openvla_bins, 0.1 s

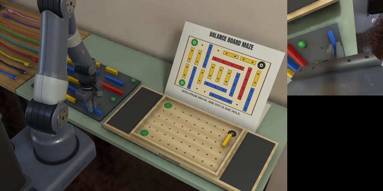R -218 52 1560, 2 74 67, -57 56 -60, 11. Base. Camera 1130, -2 -73 -68

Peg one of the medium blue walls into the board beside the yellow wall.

129 122 122 128 126 126 0 128 128 128
